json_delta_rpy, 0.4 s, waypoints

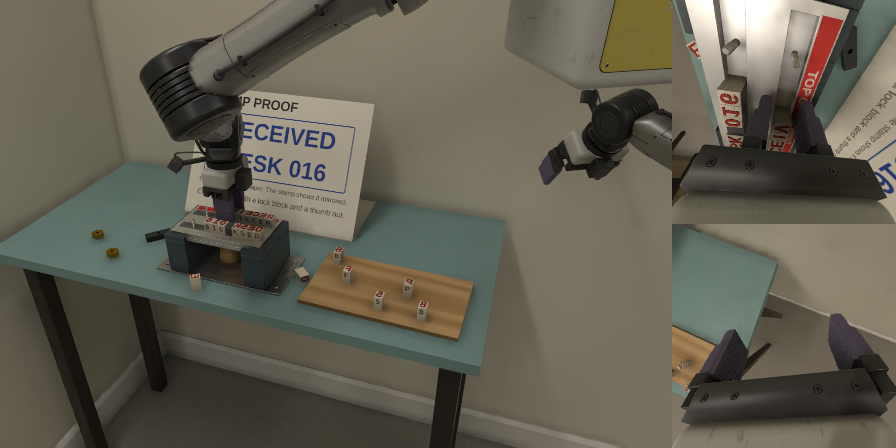R 262 -120 961, 57 0 -82, 0 -100 0, 94. L 413 516 865, 0 0 -100, 86 -51 0, 29. Base. Camera -592 498 1422, 84 -17 -52, -20 -98 0

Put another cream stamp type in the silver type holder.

{"right": {"position": {"x": -0.3, "y": 0.2, "z": 0.2}, "rotation": {"roll": 0.0, "pitch": 0.3, "yaw": -0.1}}, "left": {"position": {"x": 0.0, "y": 0.0, "z": 35.0}}, "base": {"forward": -0.1, "left": -0.1, "turn_left": 0.0}}
